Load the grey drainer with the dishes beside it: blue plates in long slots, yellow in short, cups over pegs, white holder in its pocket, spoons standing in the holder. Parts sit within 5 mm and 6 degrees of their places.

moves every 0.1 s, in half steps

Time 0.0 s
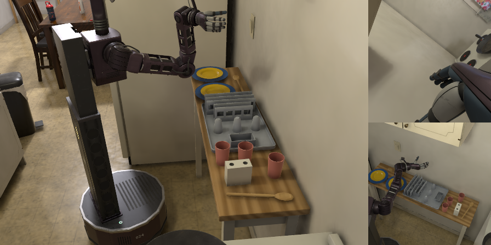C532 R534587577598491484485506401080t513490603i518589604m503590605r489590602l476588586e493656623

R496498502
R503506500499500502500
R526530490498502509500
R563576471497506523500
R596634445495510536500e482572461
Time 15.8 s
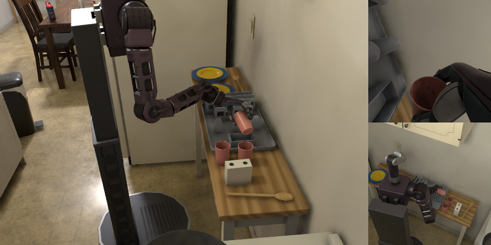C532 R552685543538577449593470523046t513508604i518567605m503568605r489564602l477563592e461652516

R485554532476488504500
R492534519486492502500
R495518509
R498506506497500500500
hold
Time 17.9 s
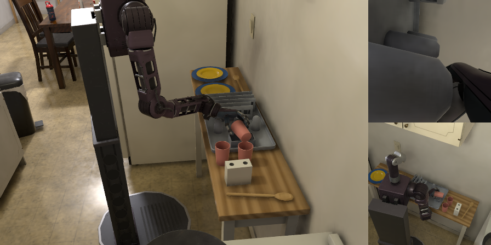C532 R551697545541556428591475532055t513504604i518571605m503572605r489568602l477568592e464653527

Rt500498500l501506499
hold
Rt500501500l500501500
R500500500503498500500l500501500e506498489
R500500500510496503500l500501500e506496476
R502496497521494506500l500501500
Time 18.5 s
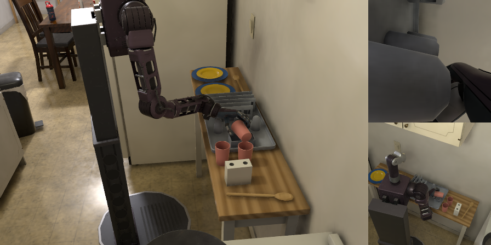C532 R551697545541558430591474532064t513501604i518578605m503578605r489578602l477578591e465653525

R502496494530492511500
R502494491540490514500
R502494491549488515500e495486438
R503494490553488516500e503480428
R504494488552488518500
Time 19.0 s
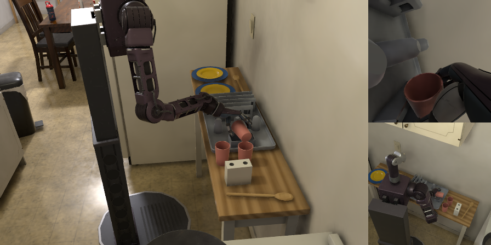C532 R551697544538583459591474531064t513501604i518578605m503578605r489578602l477578591e463650512

R504494488552488518500
R504494488553486516500
R503496490553486516500
R504498488555486517500
R505500491554486519500
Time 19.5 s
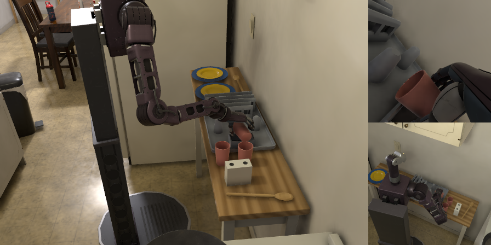C532 R552696542526596505592474530064t513501604i518578605m503578605r489578602l477578591e468641494

R505500491554486519500
R503500492555486517500
R503500492555486517500
R503502490551488517500
R504502488545490514500e583444491
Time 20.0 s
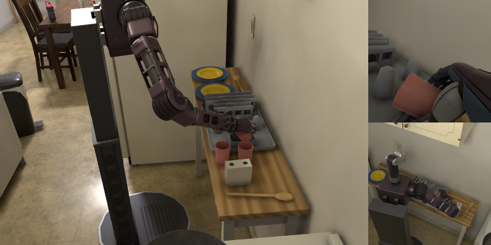C532 R553696541509586550592474529064t513501604i518578605m503578605r489578602l477578591e486625481

R502502491534490511500e556470506
R497500498524492508500e534488511
R497500500515494504500t500506500i500495500m500495500r500494500l500495501
R498500503509498502500
R498500503t500506500i500495500m500495500r500494500l500495501
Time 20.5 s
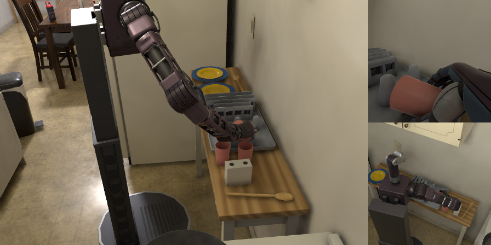C532 R553696540501575566592474529056t513505604i518574605m503574605r489574602l478572592e494621483

Rt500505500i500495500m500495500r500495500l499498499
Rt500505500i500495500m500495500r500495500
Rt500505500i500495500m500495500r500495500
Rt500499500i500499500m500495500r500495500l500498499
Rt500503500i500499500m500499500l500496500
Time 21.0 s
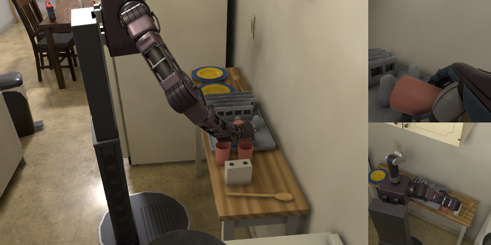C532 R553696540501575566592474528048t513508604i518569605m503568606r489566602l477569591e494621483

Rt500510500i500496500
R499496502t500517498i500493499m500498499
R499476502t500517498i500492499m500496499r500498500
R499454504498500499500i500491499m500495499l500498500
R501446508493502487500m500494499
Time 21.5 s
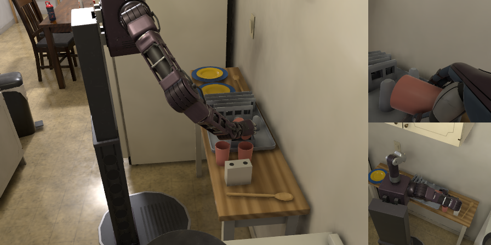C532 R553692540501575566592474528046t513510605i518569605m503569605r489565602l477566592e493618480

R502450517485504473500
R506456525480506461500r501497500
R508464529473506453500
R511470529471506449500
R513474525469504445500
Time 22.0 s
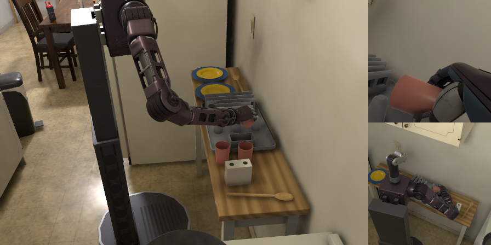C532 R555683545525581553583454531046t513510605i518569605m503568605r490565602l477565592e477628481

R515478527469500445500
R515484529469496445500
R518488532469492448500
R520490533468490450500
R519490535464488455500
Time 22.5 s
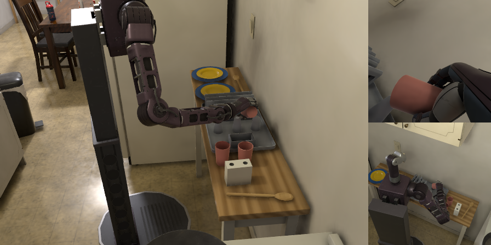C532 R560678551560573534555432548046t513510605i518569605m503568605r490565602l477564592e469640493

R519492535459486458500
R519492535454484464500
R519494535451482472500
R521496534447482477500
R521498534446482481500
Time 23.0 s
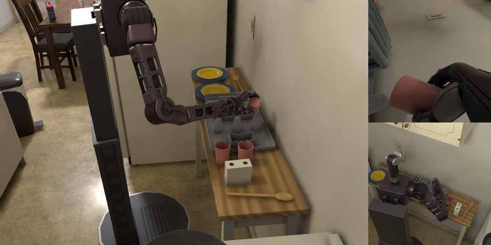C532 R565676559578560519525443578046t513510605i518569605m503568605r490565602l477564592e475641496

R520502533444486487500
R518506532444490494500
R516510528446494498500
R513512523453496502500
R509508517463496502500
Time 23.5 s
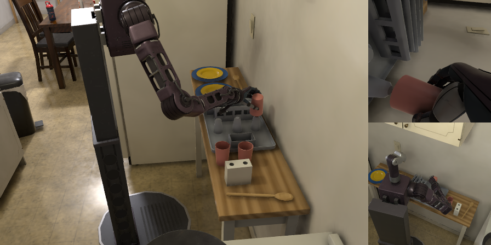C532 R570678565582557498513484598046t513510605i518569605m503568605r490565602l477564592e490636497

R505504514476498502500
R501502508487498500500
R499502504494500501500
R499500502
hold
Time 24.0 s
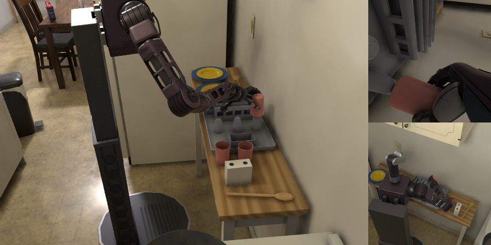C532 R572679567582557490512500599046t513510605i518569605m503568605r490565602l477564592e494634499

hold
R499514502499500502500
R497530500498500503500
R496546502498498503500
R498552503
R499554502499500502500
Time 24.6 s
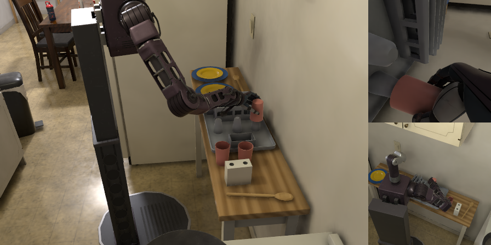C532 R571687567581558490511502599046t513510605i518569605m503568605r490565602l477564592e493636502

R499552502
R499544502
R498534503
R497524500m501496500r499497499
R497520500t500512499i500493500m501497500
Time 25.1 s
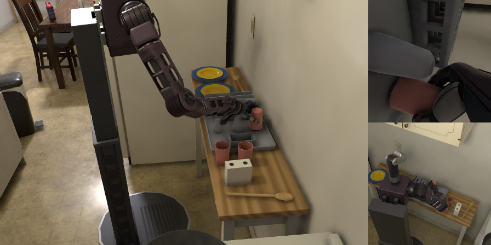C532 R571697567580559490511502599046t513510605i518569605m503568605r490564602l477564592e491640508

R499514502t500504500i500498500m500499500r500499500
Rt500499500i500501500m499501500r501501500l500501500
R499502502t500497500i500503500m499503500r501504500l500504500
Rt500495500i500505500m500505500r501506500l500505500
Rt500492500i500508500m500508500r500512500l500511499
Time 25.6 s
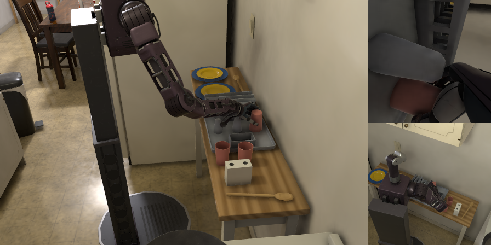C532 R571699567580559490511502599053t513506605i518572605m503571606r490568602l477568592e491641509

R499498502t500494500i500505500
Rt500497500
hold
R496496502t500499500i500501500m500501500r500502500l500502500
R488480503
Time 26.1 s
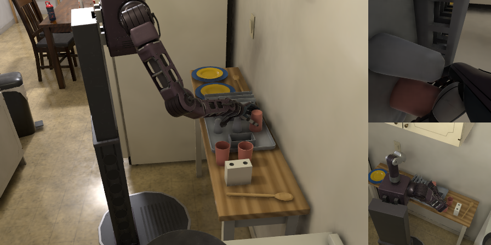C532 R571699567580559490511502599064t513501605i518577605m503577606r490578602l477577591e491641509

R478462503t500495500i500505500m500505500r500505500l500505498
R465446503l500505498
R456442498
R435452482500502500500
R417466466501504498500
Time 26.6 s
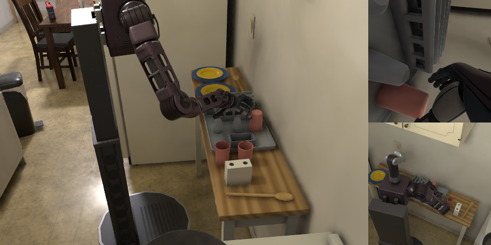C532 R562687566580559490512502599074t513496605i518582605m503582606r490583602l476583589e486639498

R404478451501504498500
R401488441501506498500
R403496432498506499500
R407504427498508499500
R412508421500508497500
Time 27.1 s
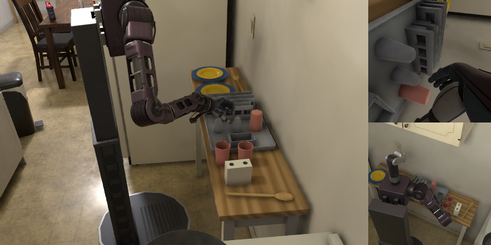C532 R538684550580559486516501599074t513496605i518582605m503582606r490583602l476583588e462635484

R414512418501510498500
R420516415501510498500
R425520414498510499500
R442528409498510499500
R459534410498510499500
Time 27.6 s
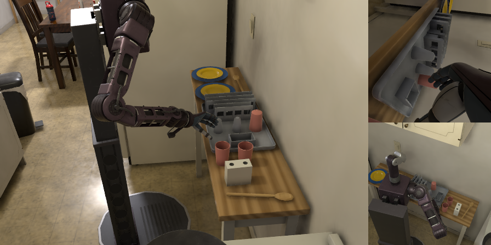C532 R519688528579558481524500597074t513496605i518582605m503582606r490583602l476583588e433628483

R481534427498508499500
R495530451498506499500
R505518474
R506508489500502500500
R503502500
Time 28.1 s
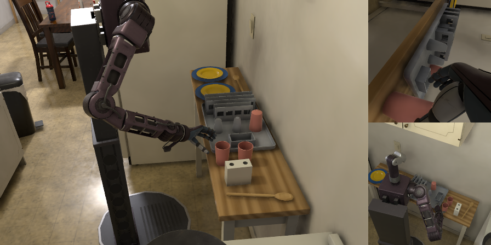C532 R517694516579557477528500596074t513496605i518582605m503582606r490583602l476583588e426628487

hold
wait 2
R502500501
R504502501t500501500i500499500r500498500l500498501
R515508497t500505501i499497501m500499500
R527516491t500502500i500499500m500498500
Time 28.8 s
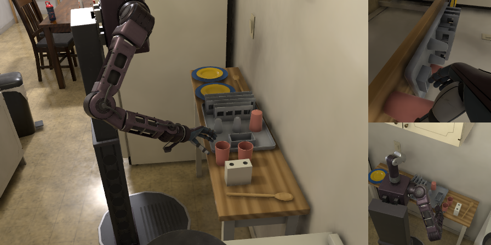C532 R517695516579557477528500596073t513496605i518582605m503582606r490582602l476582589e427629487

R536522490t500504501i500497501m500499500
R539526490t499501499i500497499m500496499r500497500l500498501
R535524491t499502499
R528520494
R524516496t500502500i500499500m500498500
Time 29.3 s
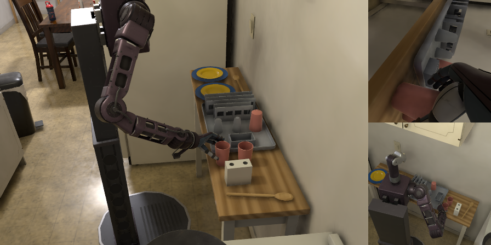C532 R526701513579557477528500596064t512501604i518577605m503578605r490578602l476580590e435634488

R518512496t500505500i500493500m500495500r500495500l500496502
R513508500t500505500m500495500
Rt500504500i500494500m500495500r500495500l500496501
R503500502t500504500i500494500m500495500r500495500l501494501
Rt500505500i500494500m500495500r500495500l500494500
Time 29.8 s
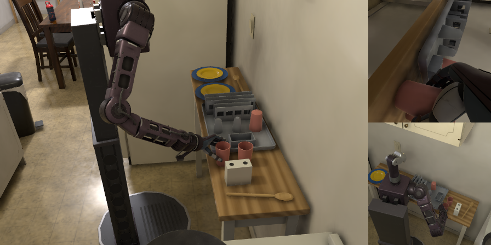C532 R529703512579557477528500596053t512505604i518570605m503572605r490573602l477575592e438635489

Rt500499500i500495500m500495500r500495500l500495500
Rt500499500i500501500m500495500r500495500l500501500
Ri500501500m500495500r500495500
Rm500499500r500495500
Rt500507500i500496500r500496500
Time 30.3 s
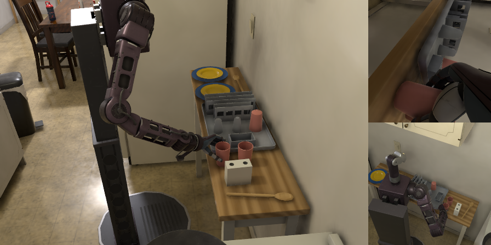C532 R529703512579557477528500596050t513504604i518568605m503566605r490565602l477572592e438635489

R500488503t500514500i500493500m500499500r500499500
R500464503t501518499i500491499m500497499r500498500
R505446506509500505500t500516499r500497499
R511444511521502512500t500516499i500491499m501495499
R520450520535504517500
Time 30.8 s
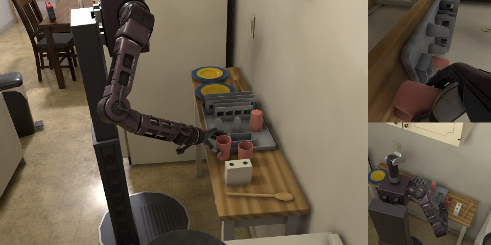C532 R530694513577561480529495596047t513507605i518566605m503566605r490565602l477572592e440629481

R526460525546506523500
R532466530552508528500i499492499
R534474531551510532500
R533480533550510534500
R533486533547510537500
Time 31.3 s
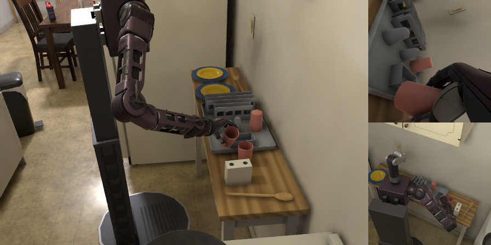C532 R536687521558581506541465584046t513506605i518565605m504566605r490565602l477572592e455621472

R535490533546510538500
R537490534545512540500
R537494534542516543500
R536494535540518544500
R536498535538520545500
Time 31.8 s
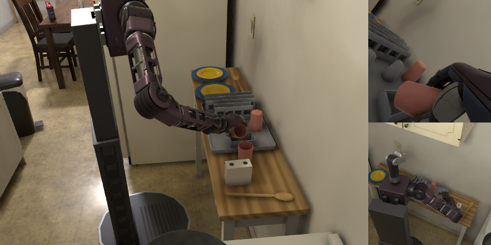C532 R543686529532590531562455565046t513506605i518565605m504566605r490565602l477572592e473617471

R535504537536522545500
R533512536532522543500
R530518533526522538500
R525518527521520532500
R517514521514514524500
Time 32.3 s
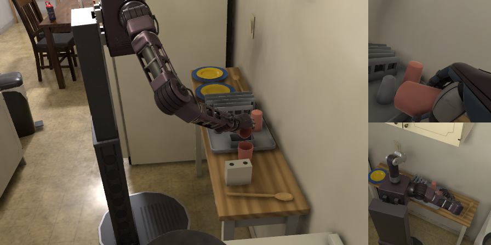C532 R551689538507584553588470538046t513506605i518565605m504566605r490565602l477572592e487618476

R510508513507508513500
R504504508504504505500
Rt499516499i500492499m500496500
hold
hold
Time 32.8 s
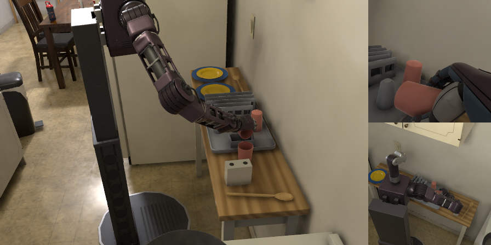C532 R553690540503582557591474533046t513506605i518565605m503566605r490565602l477572592e489618478

R500506503502498501500
R502514504503494502500
R502518504503492502500
R500518503
R499518502
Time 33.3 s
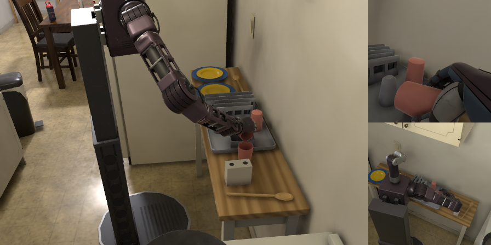C532 R553693540500581558590475536046t513506605i518565605m503566605r490565602l477572592e492619480

R499516502t499512499i500494499m500497499r500498500
Rt500504500i500498500m500499500r500499500
R499504502t500499500i500501500m500501500r500501500l500501500
Rt500497500i500503500m500503500r500503500l500503500
Rt500495500i500505500m500505500r500505500l500503499
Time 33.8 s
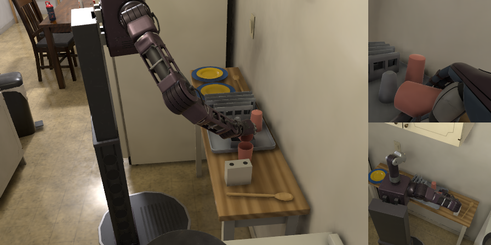C532 R553695540500581558590474536050t513504605i518567605m503567605r490566602l477574592e492621482

Rt500492500i500513500m500511500r500512500l500504499
Rt500496500i500510500l500504499
Rt500501500
hold
hold
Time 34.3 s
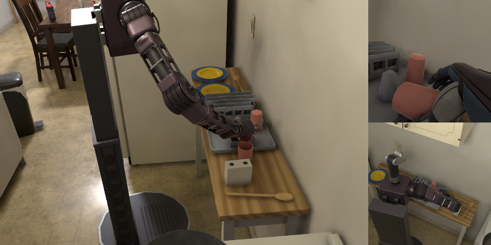C532 R553696540500581558590475536065t513500605i518578605m503578605r489578602l477578591e492621482

Ri500499500
hold
hold
R499498502494502498500
R496498505485504493500
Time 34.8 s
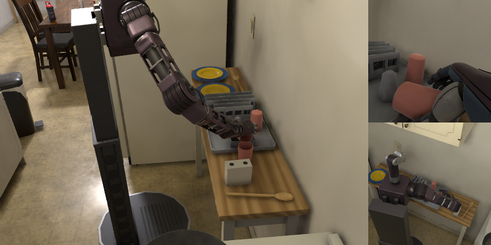C532 R553696540501582557590475536064t513501605i518577605m503578605r489578602l477578591e492621481

R494498508475508490500
R493498509465512486500
R490498510457516484500e448534502
R489500511451516482500e450542512
R491500511448518479500e457544522
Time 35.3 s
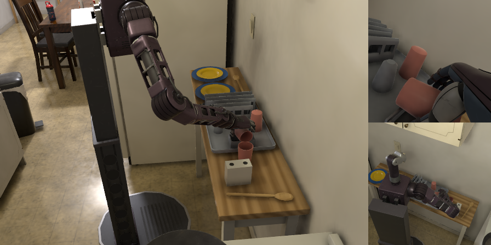C532 R552696541516595529590475534064t513501605i518577605m503578605r490578602l477578591e482627481

R493502509448518479500e464548533
R495502509448518479500
R494504511446516481500
R496504512446516481500
R497506510448516482500
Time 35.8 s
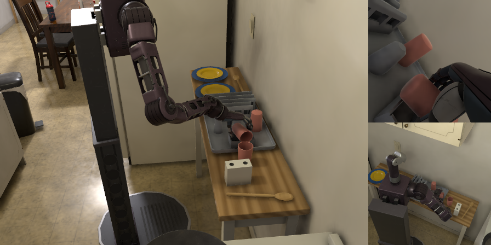C532 R551696542533593482591474533064t513501605i518577605m503578605r490578602l477578591e475639492

R497504510452514483500
R498504509458512485500
R499504507467508490500
R499504504479506494500t500504500i500495500m500495500r500495500l500495501
R500502503488504496500l500495501
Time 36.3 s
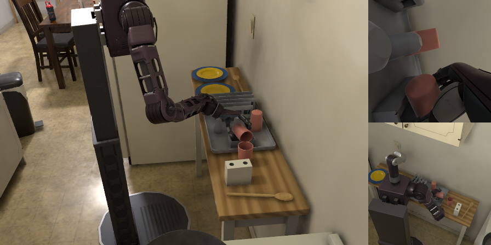C532 R551697542540578451591474533062t513502605i518576605m503577605r490577602l477577591e474646504

Ri500496500m500495500r500495500l500495501
Rt500503500i500495500m500495500r500495500l499498499
Rt500503500i500495500m500495500r500495500
Rt500503500i500495500m500495500r500495500
Rt500503500i500495500m500495500r500495500l500498499
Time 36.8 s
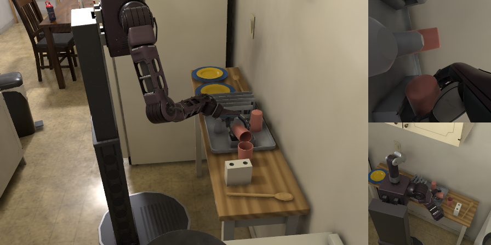C532 R551697542540576449591474532049t513506605i518568605m503569606r490569602l477570592e474646505

Rt499500500i500495500m500498500r500495500l500495500
Rt500499500i500495500m500500499r500495500l500494500
Rt500504500i500499500m500499500r500499500
R499486502t501512499i500498499m500497499e506494489
R499464502t501519498i499495499m500496499r500499500
